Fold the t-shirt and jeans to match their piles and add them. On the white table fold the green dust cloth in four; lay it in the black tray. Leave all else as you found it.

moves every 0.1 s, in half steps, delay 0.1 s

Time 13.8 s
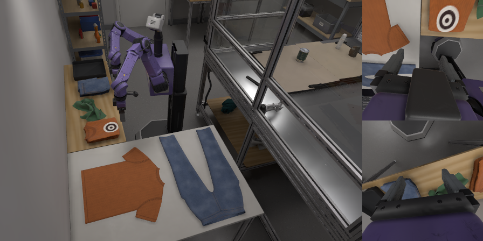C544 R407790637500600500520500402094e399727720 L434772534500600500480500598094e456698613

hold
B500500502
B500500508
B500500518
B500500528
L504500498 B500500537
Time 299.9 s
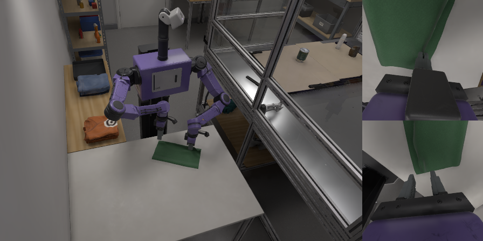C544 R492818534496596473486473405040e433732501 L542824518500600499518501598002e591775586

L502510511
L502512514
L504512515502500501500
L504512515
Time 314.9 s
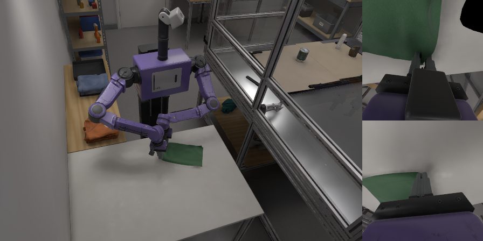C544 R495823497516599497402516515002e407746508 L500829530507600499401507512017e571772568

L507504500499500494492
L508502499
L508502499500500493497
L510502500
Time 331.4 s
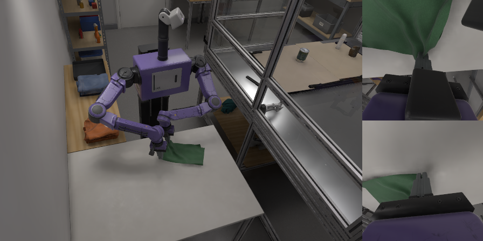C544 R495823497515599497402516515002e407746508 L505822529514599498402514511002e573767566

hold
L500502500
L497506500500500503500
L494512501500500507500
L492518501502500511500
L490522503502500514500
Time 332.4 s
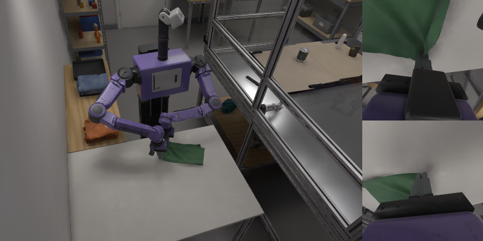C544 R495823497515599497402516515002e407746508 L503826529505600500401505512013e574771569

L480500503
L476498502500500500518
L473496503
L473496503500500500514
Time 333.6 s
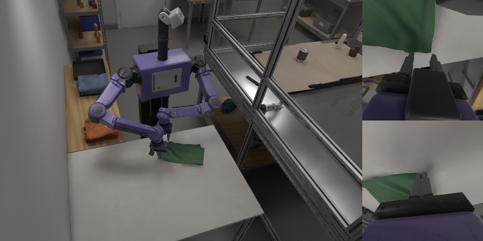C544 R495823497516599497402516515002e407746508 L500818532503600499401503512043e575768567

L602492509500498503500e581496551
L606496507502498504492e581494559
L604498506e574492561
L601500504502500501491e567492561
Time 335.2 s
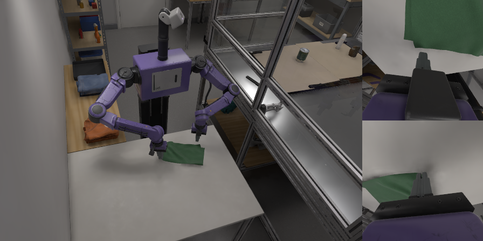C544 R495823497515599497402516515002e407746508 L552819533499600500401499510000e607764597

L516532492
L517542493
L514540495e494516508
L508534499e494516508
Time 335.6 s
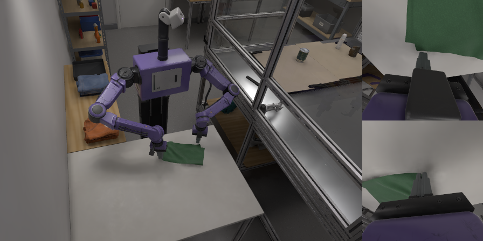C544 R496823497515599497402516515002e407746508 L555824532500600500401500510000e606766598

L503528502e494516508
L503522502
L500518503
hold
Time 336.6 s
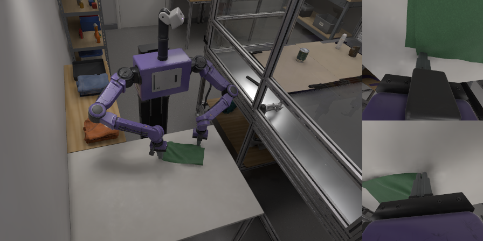C544 R495823497515599497402516515002e407746508 L556829532500600500401500510000e605768600

L514504498
L517504497
L520504497
L521504498
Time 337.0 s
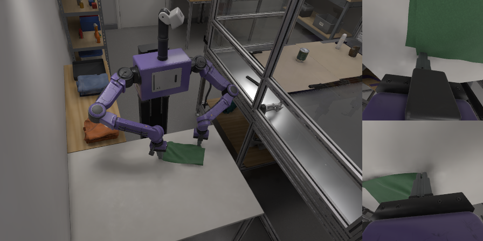C544 R495823497516599497402516515002e407746508 L557829532499600500401499510000e606768600

L522504496
L521504498
L518504498
L514504498
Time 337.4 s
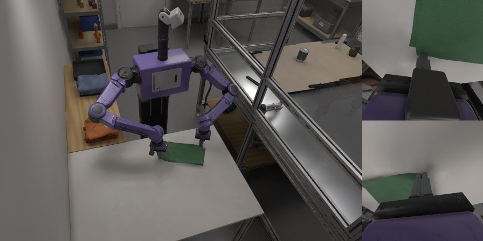C544 R495823497516599497402516515002e407746508 L560829531499600500401499510000e607767601

hold
L506504499
hold
hold
L508504499
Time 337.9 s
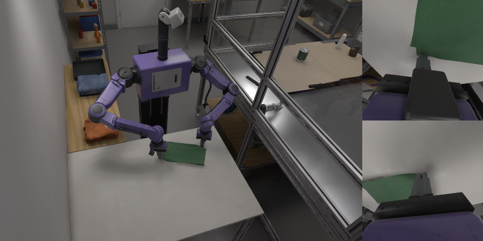C544 R495823497516599497402516515002e407746508 L562829531499600500401499510000e607767602

L512504497
L516504495e498504503
L516504495
L514504495
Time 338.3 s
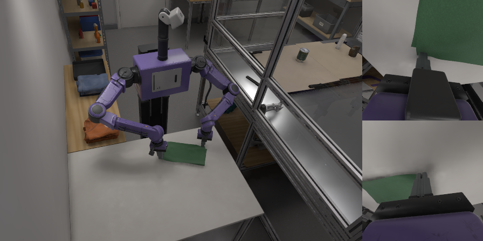C544 R495823497516599497402516515002e407746508 L563829530499600500401499510000e607766602

L511502495
L508500499
L504492501
L500476503
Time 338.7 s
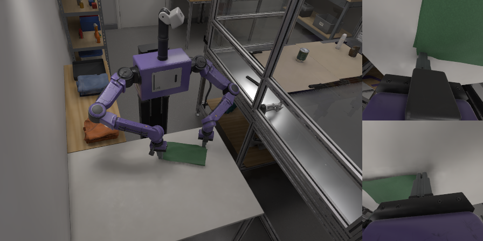C544 R495823497516599497402516515002e407746508 L565829530499600500401499510000e607767602

L493458503501500498510
L472444502501498498508e503484482
L447440501500500500511e494488471
L427448502e487494461
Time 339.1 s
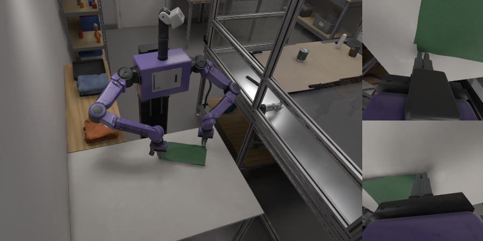C544 R496823497515599497402516515002e407746508 L561821530500600500400500510013e608764600

L417460502500500500505e481496454
L413474504e475500450
L409480503500500500506e469504448
L408488505e464506447
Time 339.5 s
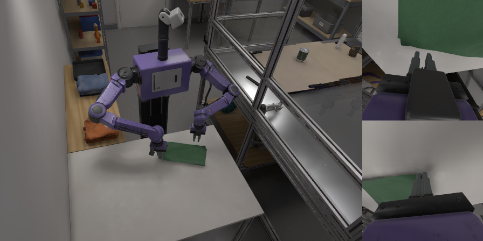C544 R495823497515599497402516515002e407746508 L547815530500600500400500510024e604763592

L405490505500500500506e460506446
L401492507e454506444
L404494507e453506446
L429496506
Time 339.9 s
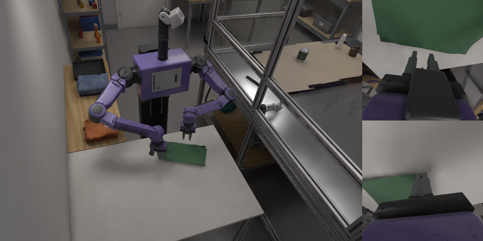C544 R496823497515599497402516515002e407746508 L531814531500600500400500510030e597764582

hold
hold
hold
hold
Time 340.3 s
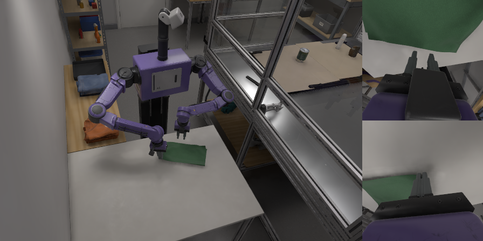C544 R496823497515599497402516515002e407746508 L526814532500600500400500510030e594765580

hold
hold
hold
L468504497500500500507
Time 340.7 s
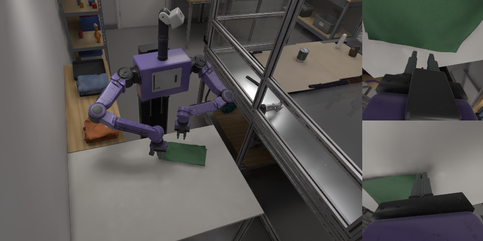C544 R495823497516599497402516515002e407746508 L526814532500600500400500510030e595765580

L439506493500500497514e454506462
L415512491e435508450
L414516492499500494507e434510455
L422522495e435512463
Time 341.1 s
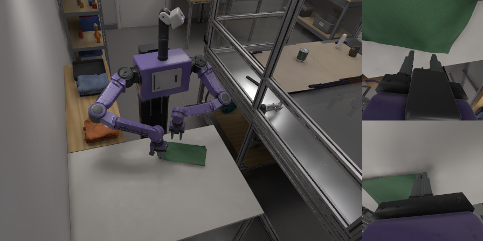C544 R495823497515599497402516515002e407746508 L514815530502600500400502510051e586766573

L428528500500500497507e439516471
L437542501e445524485
L445554505e450530494
L465554504e466530503
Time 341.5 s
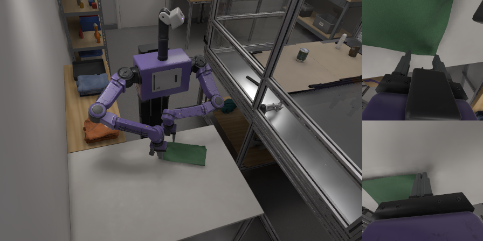C544 R496823497515599497402516515002e407746508 L503822530504600500401504510058e576769569

L482544504e481526509
L494530501
L500524500
L500518500
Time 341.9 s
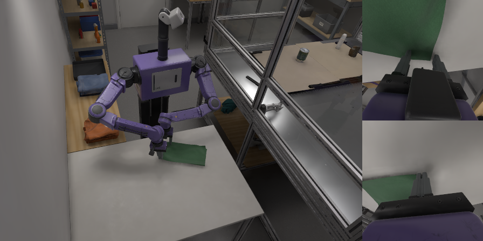C544 R495823497515599497402516515002e407746508 L501828531503600500401503510058e573772570

L500512500
L500506500
hold
hold
L503506500500500497495
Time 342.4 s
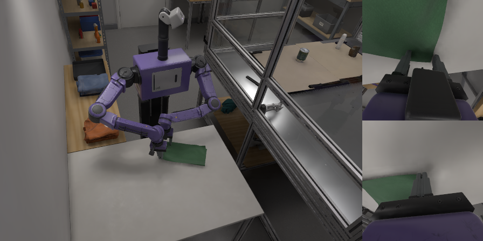C544 R496823497515599497402516515002e407746508 L501829531503600500401503510057e573773570

L507506500500500497489
L511506498
L514506498500500497490
L516506499500500497490
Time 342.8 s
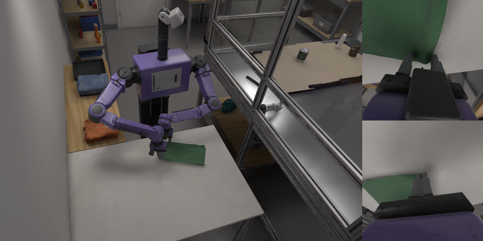C544 R495823497516599497402516515002e407746508 L501829531503600500401503510048e573773570

L513506499500500497496
L514506501
L513506499501500496493
L516506499
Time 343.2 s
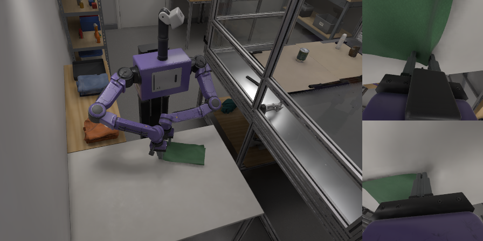C544 R495823497516599497402516515002e407746508 L503829530504600499401504509028e575772570

L513506499501500496494
L514506498499500494500
L513504499e500504503
hold
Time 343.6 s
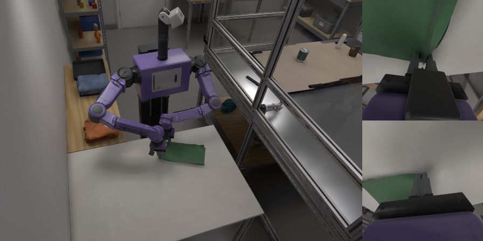C544 R495823497516599497402516515002e407746508 L504829530506600499401506510022e575772570

L511506498500500497500
hold
hold
L510506500500500497494
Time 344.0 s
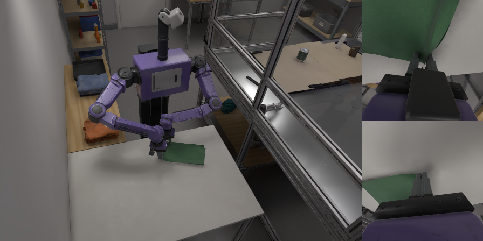C544 R495823497516599497402516515002e407746508 L504829530506600499401506510022e575772571

L513504499500500497490
L516504499
L511504498500500497496
L510502500
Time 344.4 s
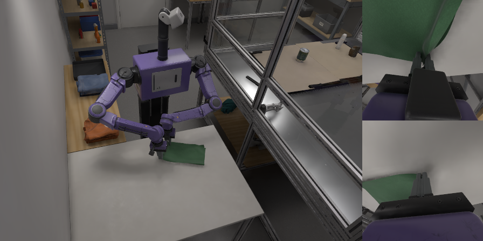C544 R495823497516599497402516515002e407746508 L506829530507600499401507509012e576772571

L508502499501500498497
L510502500
L508502499
L508500499
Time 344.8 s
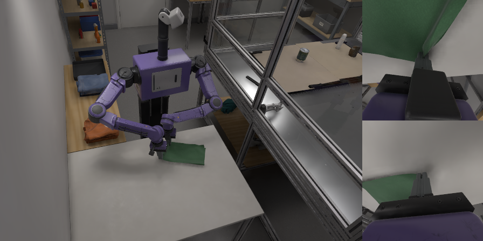C544 R495823497516599497402516515002e407746508 L507829530508600499401508509003e576771571

hold
hold
L502498501
hold
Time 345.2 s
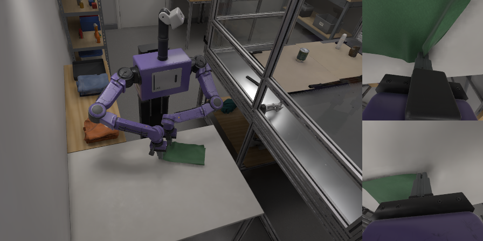C544 R495823497516599497402516515002e407746508 L508829530508600499401508509003e577771571

L502498501
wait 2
L500498500
L503494500
L504486501
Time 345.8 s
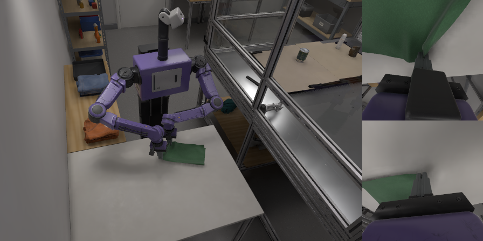C544 R495823497515599497402516515002e407746508 L508828530508600499401508510003e577771571

L507480500e507494500
L508476499e510492500
L508476499e508492499
L507478500
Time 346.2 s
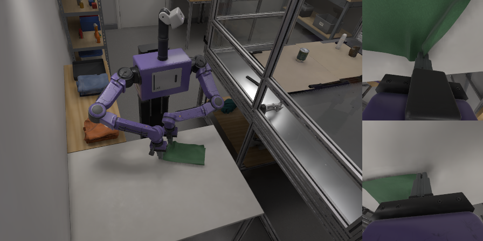C544 R495823497516599497402516515002e407746508 L509825530508600499401508509003e578770571

hold
L503492500
hold
hold
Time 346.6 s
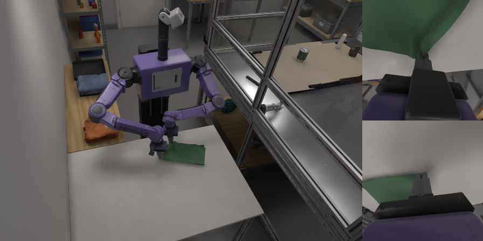C544 R495823497516599497402516515002e407746508 L510823530508600499401508509003e579768570

L500500500
hold
R500498500 L496498502
R500494500500498500500 L492496501499500502500
R502488501500494503500 L489492502500500503500
R503482500 L489490502
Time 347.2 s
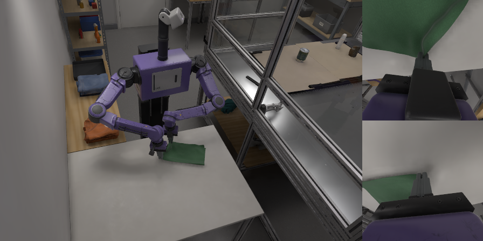C544 R495823497515599497402516514002e407746508 L509822530508600499401508509003e579768570

R503478500500492503500 L492486501500500503500
R506474499 L497484500499502504500
R513468499500494503500 L504478501501500506500
R524460498500498503500 L513474499501500506500e517494507
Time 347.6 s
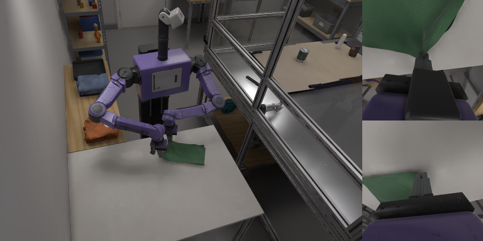C544 R496819497514599498402514511002e407744508 L508820530506600499401506510003e579767569

R541450495501498506500e540488482 L527466497501500506500e525490510
R556444494501500506500 L538462495501500506500
R566442494501500506500 L545462496501500506500
R571444494501500506500 L548466495501500506500
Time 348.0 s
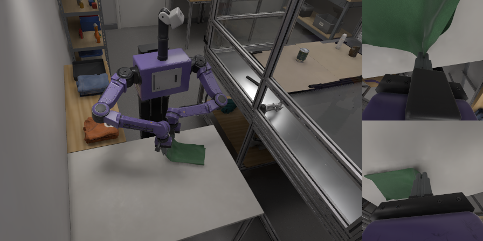C544 R503811496511599499401511510002e413742505 L512814529502600500400502510003e583766571

R566452494501500506500 L544472497501500506500
R559462493501500506500 L540476497501500506500e532494521
R552470496499500504500 L535480496501500508500
R550474496499500504500 L532484496501500508500
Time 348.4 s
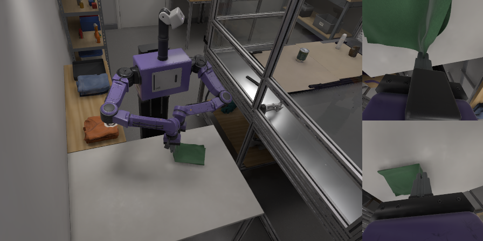C544 R515802495508600499401508510002e427738502 L520809529498600500400498510003e591763575

R548480495 L530488497501500508500
R548486495500500503500 L530492497501500506500
R545494496500500503500 L530498497500500507500
R542502496 L531502498500500507500
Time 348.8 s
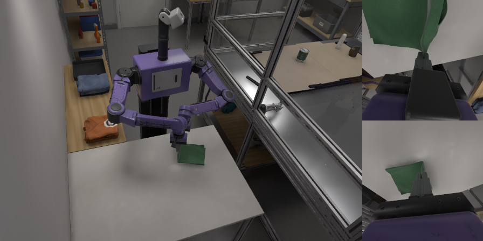C544 R523799494506600500401506510002e437736501 L526808528494600501401494510003e595763579

R542512496 L530510499501500508500e518514530
R541522495499500502500 L530514497501500508500e513518529
R540532497 L530522497501500508500
R537538497499500502500 L528526496500500507500
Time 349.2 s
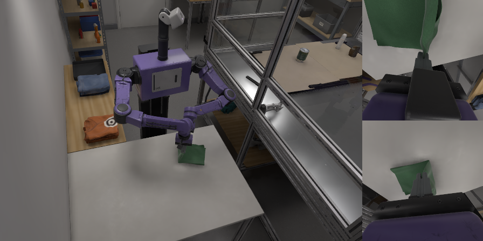C544 R530803494504600499401504510002e445738502 L531810528488599501401488510003e598765584

R528532498 L521522498501500506500
R516520499 L513512499
R506506499500500500500
hold
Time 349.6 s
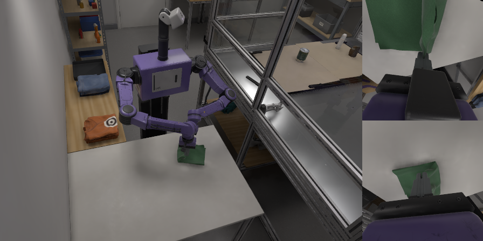C544 R534807493504600499401504510002e449740503 L534812527486599502401486510003e599766587

hold
hold
R500500500 L500500500
R503500500 L503498500
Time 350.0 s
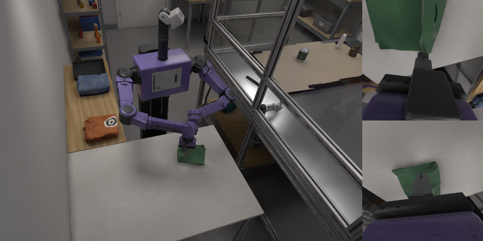C544 R534807493504600499401504510002e449740503 L534812527486599502401486510003e599766587

R513498499 L511496498499500502500
R524498498 L521494498500500503500
R531496498500500497500 L527496497499500504500
R534498497 L528496498501500506500
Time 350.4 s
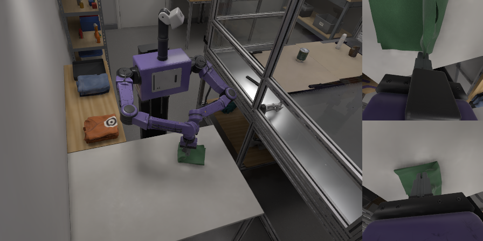C544 R537806493504600499401504510002e452740503 L536812527485599501402485510003e601766588

R532498496 L527498497e508502516
R532502496500500497500 L527500497502500504500e509504519
R532506496 L527504497500500503500
R535514496500500497500 L528508498501500506500
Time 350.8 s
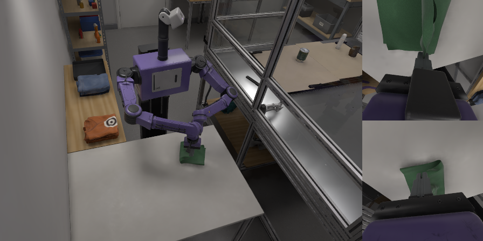C544 R542807492505600499401505510002e457740505 L541812527482598502402482510003e602766591

R537522497 L528516498501500506500
R537530497 L527522497501500506500
R538538498500500497500 L527526497501500506500
R532536496 L522524496499500504500
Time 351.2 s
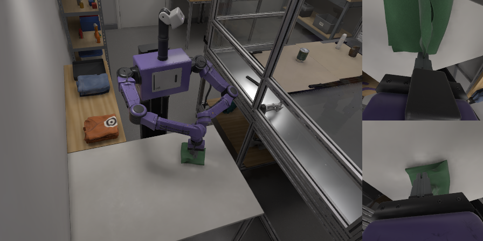C544 R548810492506600499401506510002e462742507 L545814526480598502403479510003e603766594

R521524498 L516516499
L506508499499500502500
hold
hold
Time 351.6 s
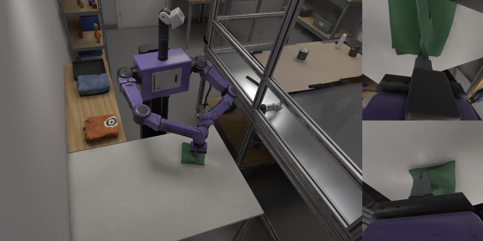C544 R551814492507600499401507510002e467745509 L547817526478597502403477510003e604767596

hold
R506506499 L508504499500500503500e500508507
R514514498 L516510499501500506500
R521518498 L523514499501500508500
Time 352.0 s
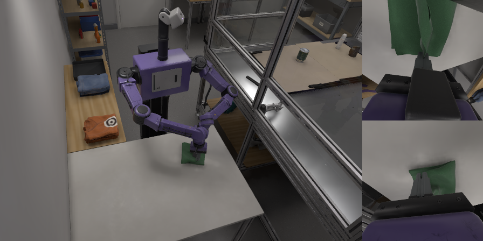C544 R552815491507600499401507510002e467745509 L548817526477597502403477510003e604768596

R523520499 L524516498501500508500
R523520499498500499500 L523518499501500508500
R521520498 L518518498500500507500
R520520497500500497500 L517516497500500507500
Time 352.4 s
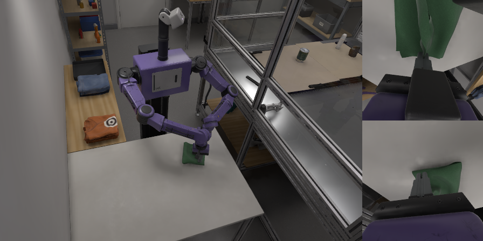C544 R556819491507600499401507510002e472747513 L552821526472596503405471509003e605769599

R518520498 L517518497500500507500
R520520500 L517518497500500510500
R518520498 L516520499500500510500
R518520498498500499500 L516518499500500510500e496512512
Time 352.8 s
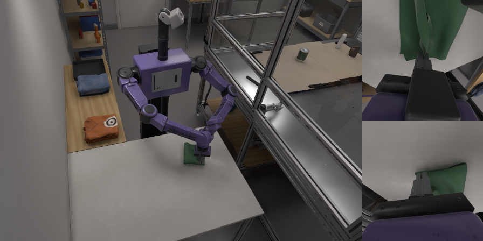C544 R559822491508600499401508510002e477749516 L555824525467594503406467510003e605770601

R517520497 L513518499501500508500
R513514499 L507514500
R507508500 L503508500500500503500
hold
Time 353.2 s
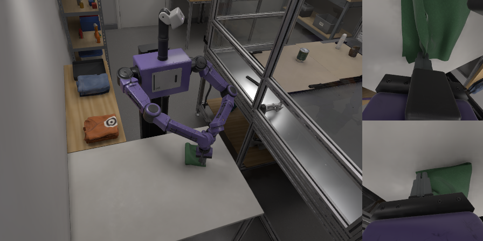C544 R561825491508600499401508510002e480750520 L557826525463593504408463509004e604771602

hold
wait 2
L503498500500500500510
R501500498500500500509 L507496500500500500520
R498500499 L511494498
